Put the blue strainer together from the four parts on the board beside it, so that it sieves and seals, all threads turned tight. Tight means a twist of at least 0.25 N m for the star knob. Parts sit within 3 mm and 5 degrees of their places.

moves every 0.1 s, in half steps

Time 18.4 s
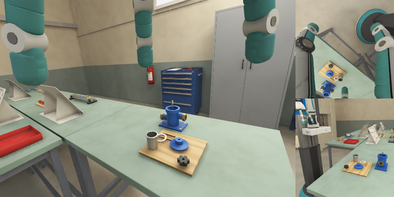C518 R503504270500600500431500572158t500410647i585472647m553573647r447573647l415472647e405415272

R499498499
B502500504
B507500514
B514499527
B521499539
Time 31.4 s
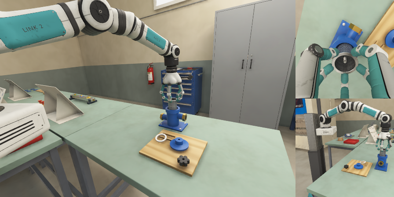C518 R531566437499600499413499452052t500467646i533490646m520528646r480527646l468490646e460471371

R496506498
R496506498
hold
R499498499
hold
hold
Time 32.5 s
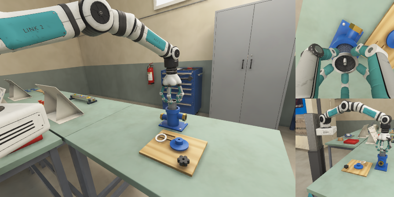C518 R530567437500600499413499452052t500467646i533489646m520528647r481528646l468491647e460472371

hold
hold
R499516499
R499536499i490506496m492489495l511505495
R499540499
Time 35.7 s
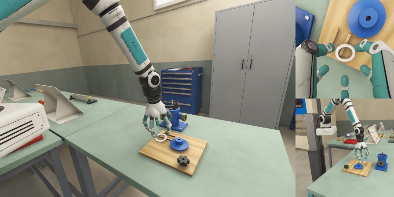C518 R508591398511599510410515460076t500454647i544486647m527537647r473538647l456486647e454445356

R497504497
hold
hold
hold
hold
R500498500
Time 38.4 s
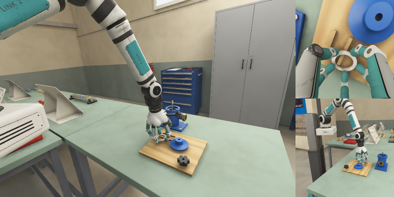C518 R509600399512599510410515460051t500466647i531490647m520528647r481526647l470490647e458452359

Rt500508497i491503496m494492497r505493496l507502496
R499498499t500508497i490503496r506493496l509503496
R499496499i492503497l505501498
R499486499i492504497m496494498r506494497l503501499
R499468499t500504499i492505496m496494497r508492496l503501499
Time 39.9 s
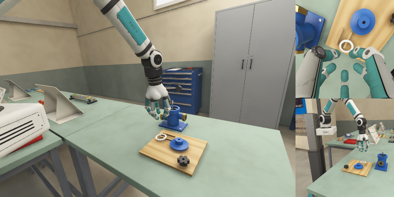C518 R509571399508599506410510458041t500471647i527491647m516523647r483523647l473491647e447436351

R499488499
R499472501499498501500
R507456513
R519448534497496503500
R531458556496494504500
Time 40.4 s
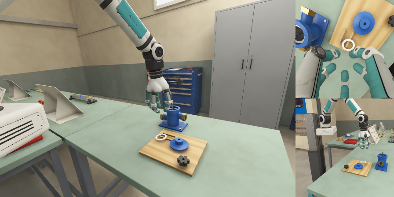C518 R511562403506600505410508457041t500471647i527491647m516523647r483523647l473491647e446435351

R542482573494494506500
R549498580497496506500
R549502583498496504500
R545502579497496503500
R542502576
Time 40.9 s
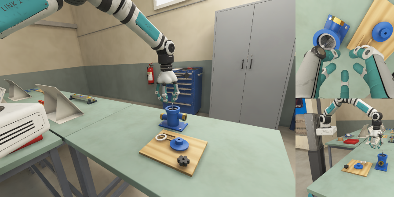C518 R524561425501600501412502452041t500471647i527491647m516523647r483523647l473491647e455453363

R537502564499498501500
R527500546
R516500526500498500500
R504498510
hold
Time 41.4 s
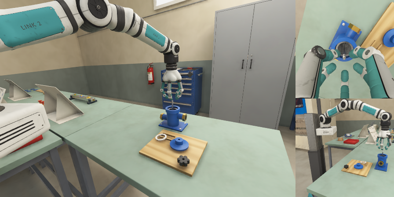C518 R531562436500600499413500451041t500471647i527491647m516523647r483523647l473491647e459468370

hold
hold
R488496481501504499500t500497500i503499500m502503500r498502500l497499500
R475496460501508499500t500494500i507498500m504506500r496505500l494498500
R462496437500510500500t500491500i509497500m506508500r494508500l491497500
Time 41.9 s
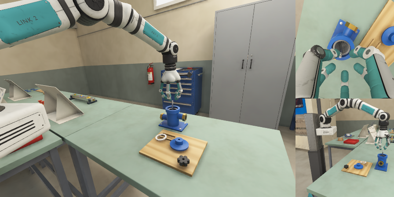C518 R528562432501600500411501453046t500469647i529491647m518525647r482525647l471491647e457462367

R451500420499514499500t500489500i511496500m507509500r493509500l489496500
R443514411500518497500t500489500i511496500m507510500r493510500l488496500
R441532410499520499500t500492500i509497500
R448558417499520499500
R458578430499518499500m502502500
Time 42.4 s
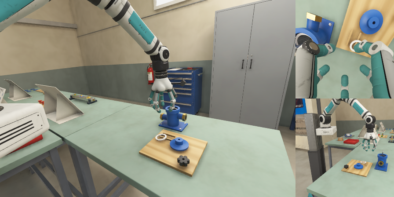C518 R514569410503600500405503469074t500455647i543486647m526536647r474536647l457486647e451444358

R467590448499518499500m501501500
R475592463499518499500
R484574477499514499500
R492548488500508500500
R496524496500504500500
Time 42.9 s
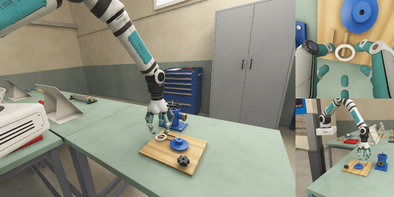C518 R509591401503600499402503482075t500455647i544486647m527537647r473537647l456486647e455450360

hold
hold
hold
R501514499501498499500t500504500i497501500m498497500r502497500l503501500
R501530499503496500500t500505500i495502500m497496500r503496500l505502500
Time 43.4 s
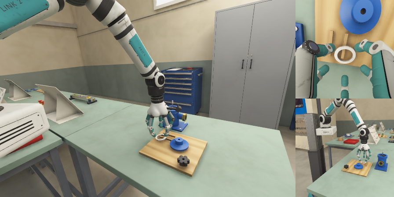C518 R509594401504600499402503482072t500456647i543486647m526536647r474536647l457486647e456452360

R501532499501496501500m497496500r503496500
R501526499t500503499i497501499m498497499r502497499l503501499
R500522497t500507498i492503498m495493498r505493498l508502498
R499522496t500501500i499500500m499499500r500499500l501500500
R499512499
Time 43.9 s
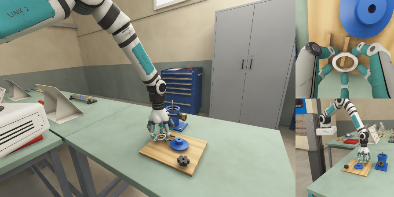C518 R509602401503600499402503481059t500463646i536488646m522530646r478530646l464488646e459457362

Rt500497501
Rr498502501
Rr499502501
Rt500502500i499501500m499499500r500500501l501500500
Rt500505500i495502500m497496500r503497500l505501500
Rt500509500i492503500m495493500r505494500l508503500
Rt500505500i490503500m494492500r503496500l510503500
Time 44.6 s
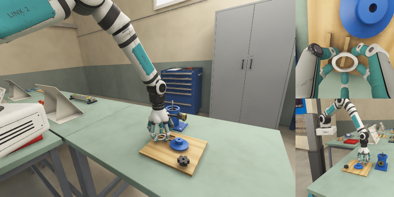C518 R509602401503600499402503481053t500466647i534489647m521529647r480528646l467489647e459458362

Rt500501500i495501500m501500500r502496500l504502500
Rt500503499i497501499m498497499r501498499l503501499
Rt500507497i492503496m495492496r505493497l508503496
Rt500511496i487504494m491487494r508490495l513504494
Rt500511496i486505494m491487494r508489495l514504494
R499498499
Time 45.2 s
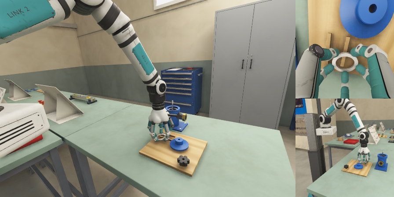C518 R509601401503600499402503481049t500468646i532490646m519528646r482525645l468490646e459458362

R499496499r505492497
R499492499i487504495m493487495
R499488499
R499482499
R499478499t500508497i487503495m495489496r506490495
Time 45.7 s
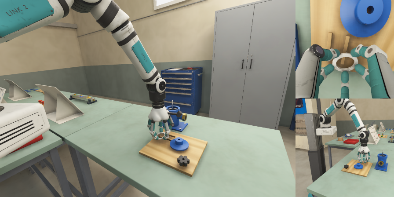C518 R509599401503600499402503481047t500469646i531491646m518526646r482526646l469490646e459456362

R499476499
R497480497
R499486499
hold
hold
hold
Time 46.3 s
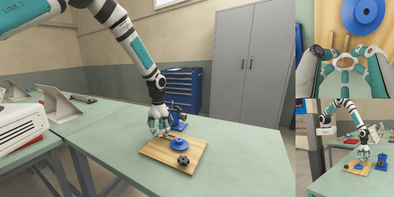C518 R509595401503600499402503481047t500469646i531490646m518526646r482526646l469490646e457453361

R499478499500496500500
R499454499500494500500
R497430497500492500500
R497414497500490500500
R500406500501490501500i487503495r505489495l513502495
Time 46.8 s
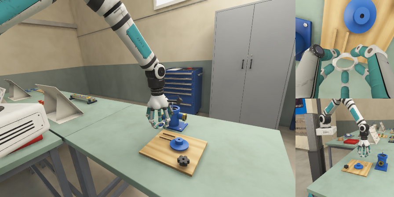C518 R509581401503600500403503475047t500469646i531490646m518526646r482526646l469490646e452445357

R503408506500490503500
R512414521500488503500
R523426539499486501500
R534450556499486501500
R542476570500486503500
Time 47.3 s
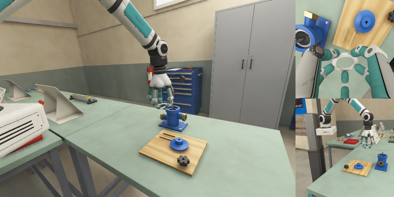C518 R514561409502600500407502463047t500469646i531490646m518526646r482526646l469490646e449440355

R546494577501488501500
R546500577500488500500
R545502576500490500500
R542502573503490500500
R533502557503492500500
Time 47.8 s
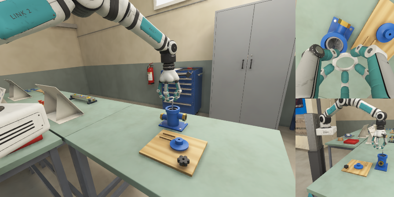C518 R527561431500600500412500453047t500469646i531490646m518526646r482526646l469490646e457460367

R523502539501494499500
R511500520
hold
hold
Ri486503494m496490496l514502495
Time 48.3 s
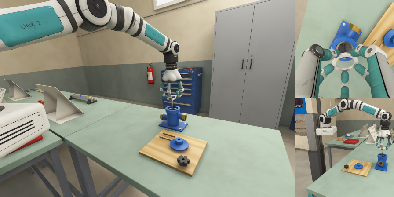C518 R530561436500600500413500451047t500469646i531490646m518526646r482526646l469490646e459468370

hold
hold
R500508500
R503518500
R501530499
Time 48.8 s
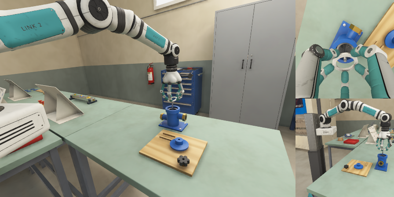C518 R531565437501600500413500451047t500469646i531490646m518526646r482526646l469490646e460470370

R499534499
R497534497
R499530499
R499524499
R496518498
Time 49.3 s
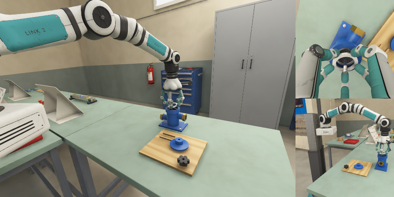C518 R531574437500600500413500451047t500469646i531490646m518526646r482526646l469490646e461474371

R496510498
R499506499
R499504499
R497504497
R497504497m497490496r504488495
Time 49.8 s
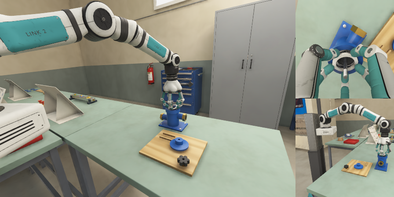C518 R531576437501600500413501451047t500469646i531490646m518526646r482526646l469490646e461476372

R497502497
hold
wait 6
Rt500504499i493501498m499495499r502494498l507501498
Rt500501500i499500500m500499500r500501500l501500500
R497496497t500499500i501500500m500501500l499500500
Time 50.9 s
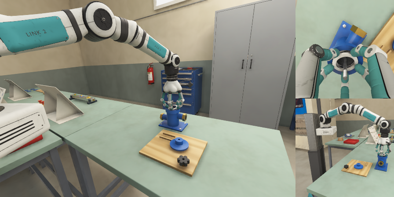C518 R531576437501600500413501451047t500468646i532490647m518526646r482526646l468490646e461476372

R497494497m501501500r499501500
Rt500499500i501500500m501501500r499501500l499499500
Rt500498500i501499500m501501500r499501500
Rt500494500i504498500m503504500r497504500l496498500
Rm503504500r496504500l496499500
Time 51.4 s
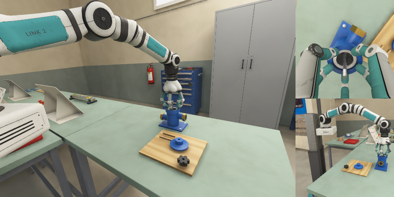C518 R531576437501600500413501451052t500466646i534489647m519528646r481528646l466489646e461475371

hold
R497496500500502500500t500498500m502502500
R497492500i501500500
R497480497
R497460497
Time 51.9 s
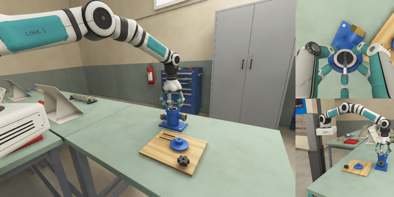C518 R531574437500600500412500452061t500461646i537488646m522532646r477531646l463488646e461475371

R497440489500502500500
R496426473500504500500
R496440440500506500500
R495472402500510500500
R494502381500514500500
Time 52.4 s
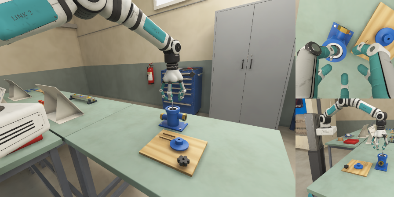C518 R530561424501600500410501456062t500461646i537488646m523532646r477531646l463488646e458457363

R494520375500514500500
R493534380499514501500
R494546384499514501500
R494560395500512500500
R495572411500512500500
